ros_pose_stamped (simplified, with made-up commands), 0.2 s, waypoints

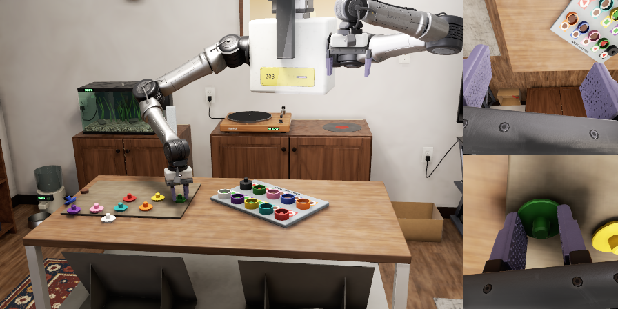R 404 -316 33, 0 0 -100, 59 -80 0, 34. L 448 280 502, 0 0 -100, 0 -100 0, 94. Base. Camera 1875 496 705, -88 -36 -30, -37 93 -3
right_pose: {position: {x: 0.4036, y: -0.3157, z: 0.0331}, orientation: {x: -0.950, y: -0.313, z: 0.000, w: 0.000}}
right_gripper: {position: 0.0343}
left_pose: {position: {x: 0.4482, y: 0.2803, z: 0.5023}, orientation: {x: 1.000, y: 0.001, z: 0.000, w: 0.000}}
left_gripper: {position: 0.0940}
base: {forward: 0.0000, left: 0.0000, turn_left: 0.000}

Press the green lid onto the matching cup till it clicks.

right_pose: {position: {x: 0.4036, y: -0.3157, z: 0.0333}, orientation: {x: -0.950, y: -0.313, z: 0.000, w: 0.000}}
right_gripper: {position: 0.0083}
